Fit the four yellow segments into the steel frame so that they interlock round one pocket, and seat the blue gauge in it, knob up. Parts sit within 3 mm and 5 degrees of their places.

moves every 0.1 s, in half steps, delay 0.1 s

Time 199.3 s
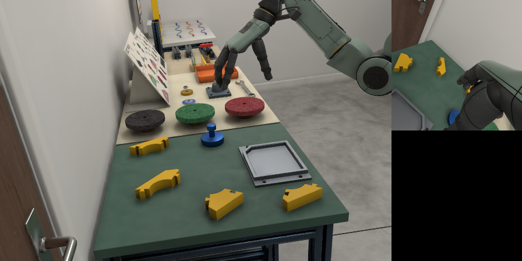C525 R526584500500600500403500474115t519487648i527625649m505626650r484626645e606577467

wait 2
Ri501500500m501500500r500488501
Ri502500500m502500500r500451492
Ri503500500m502500500r502430465
Rm502500500r503440438
Rr504471444
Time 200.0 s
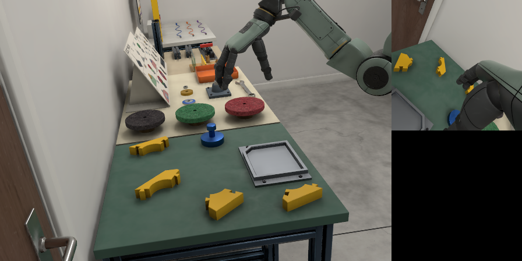C525 R526584500500600500403500474115t519487648i529625649m507626650r483577636e606577467

Rr501494469
hold
Rr500500498
B501500497
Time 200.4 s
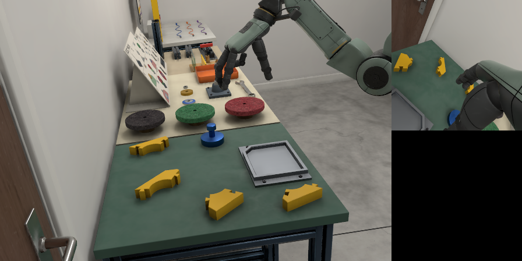C525 R526584500500600500403500474115t519487647i530625649m508626650r487548581e606577467

B502500490
B504500479
R501500502 B506500469
B507500460
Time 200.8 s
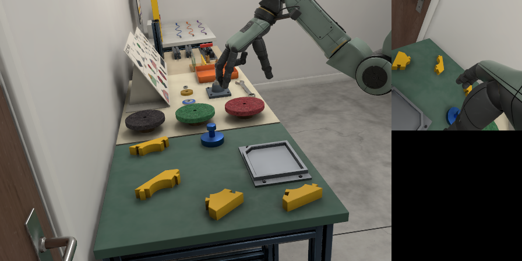C525 R527584505500600500402500478115t519487647i530625649m508626650r487548580e606577470

B509500453
R501500502 B510499446
B511499441
B512499439
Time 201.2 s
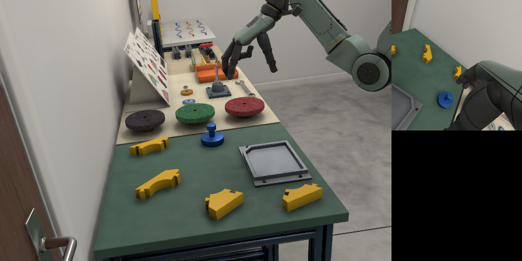C525 R535584525500600500400500493115t519487647i530625649m508626650r487548580e607577478

B512499438
B512499438
B511499441
B510499445
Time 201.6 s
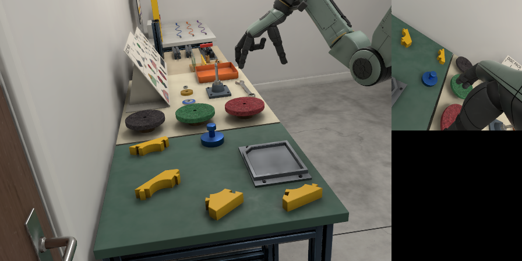C525 R546584544500600500401500510115t519487647i530625649m508626650r487548580e609577485

B509499450
B509499457
B507500465
R498500499 B505500475
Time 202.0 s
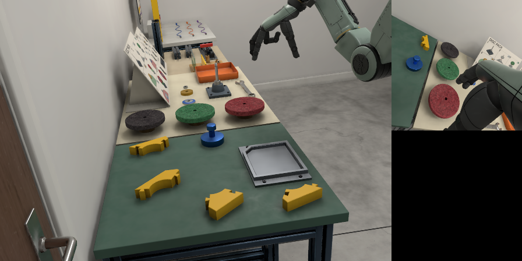C525 R559584560500600500403500526115t519487647i530625649m508626650r487548580e613577492

B503500484
R498498496
hold
hold
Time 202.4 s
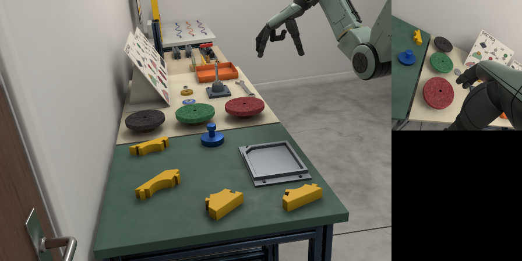C525 R564584565500600500405500531115t519487647i530625649m508626650r487548580e614577494

hold
hold
E503500
E520499
E550497
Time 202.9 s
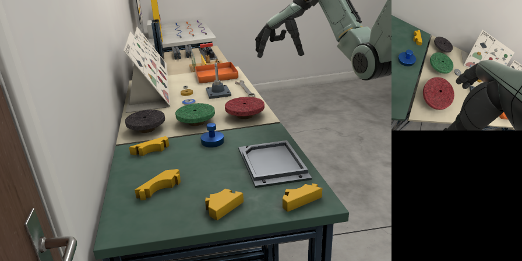C525 R564584564500600500405500531115t519487647i530625649m508626650r487548580e614577494

E584496
E610494
E622494
E616494
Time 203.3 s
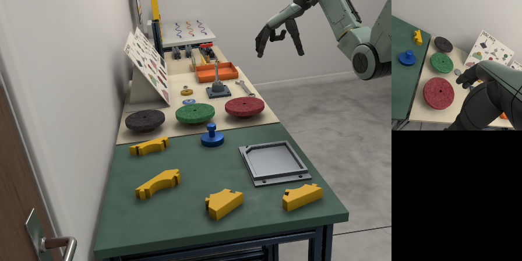C525 R564584564500600500405500531115t519487647i530625649m508626650r487548580e614577494

E593495
E559497
hold
hold
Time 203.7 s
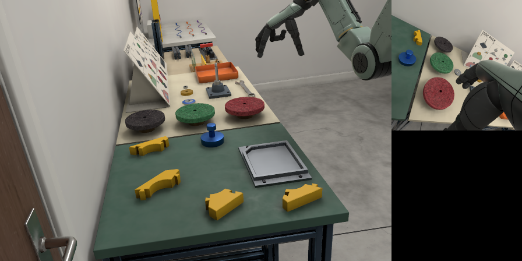C525 R564584564500600500405500531115t519487647i530625649m508626650r487548580e614577494

hold
hold
hold
hold
R491504491t500501501i500496501m500499500
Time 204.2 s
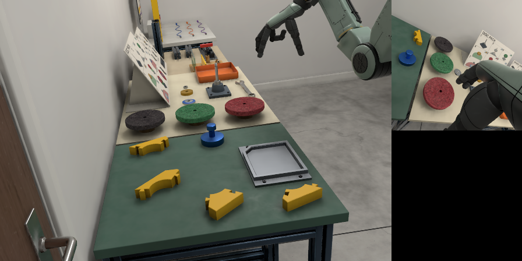C525 R564584564500600500405500531115t519487647i530625649m508626650r487548580e614577494

R479508481500502500500t500505501i500493501m500495500
R462514463500504500500t500508501i500490500m500492500
R443520448500504500500t500510501i500490500m500490500
R429526434500506500500t500510501i500490500m500489500
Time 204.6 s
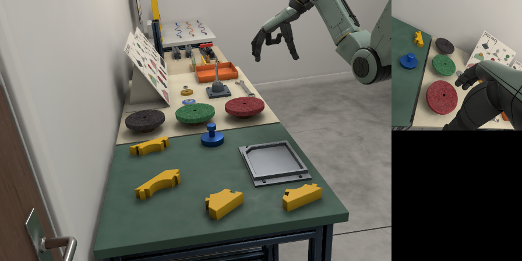C525 R557586559500600500405500532106t519492648i530615650m508619650r487548580e612579490

R419530426500508500500t500507500i500490500m500489500
R413534421500508500500t500505499i500489500m500489500
R410534417500508502500t500503498i500489500m500489500
R408534415500510502500t500506499i501489500m500489500
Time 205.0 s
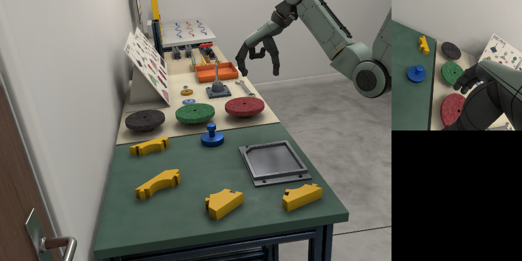C525 R539593542501600500407501538083t520502649i530602650m508606650r487548580e609583477

R407534413500512502500t500509500i500489500m500489500
R405536414500512502500t500510500i500495500m500489500
R405536414500512502500t500511500i500495500m500495500
R408536415500512502500t500511500i500496500m500495500
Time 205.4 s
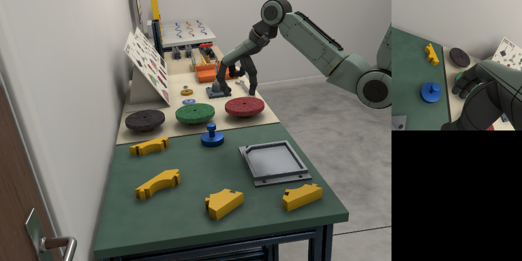C525 R519601522501600500411501546060t520512649i530591650m508592650r487548580e606585466

R408536415500512502500t500511500m500497500
R406534416500512502500t500506499i500495499m500494499r500500499
R405534414498512502500t500499500i500499500m500499500
R406536416498510502500t499500500i500501500
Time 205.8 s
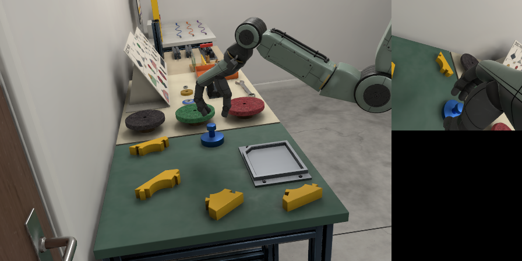C525 R497610500501600500417501555044t520523648i531586650m508587649r487548579e598584459

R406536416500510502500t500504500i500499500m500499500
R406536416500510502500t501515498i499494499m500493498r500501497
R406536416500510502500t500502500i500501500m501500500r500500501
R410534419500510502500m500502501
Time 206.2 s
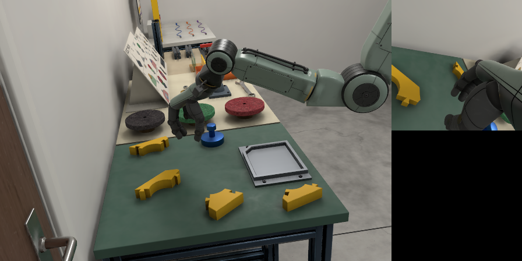C525 R476618481501600500421500562033t520531648i530583649m508583649r487549578e585580454

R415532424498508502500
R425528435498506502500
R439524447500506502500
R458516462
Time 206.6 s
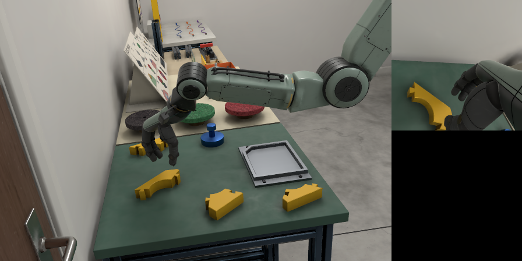C525 R462624467500600500424500566043t519525648i531588650m508587650r487548580e574574450

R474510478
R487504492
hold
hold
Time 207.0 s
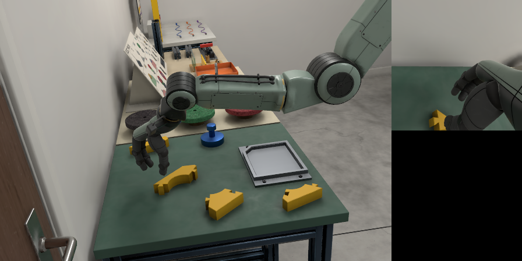C525 R457626462500600500425500566043t519525648i531588650m508587650r487548580e568570447

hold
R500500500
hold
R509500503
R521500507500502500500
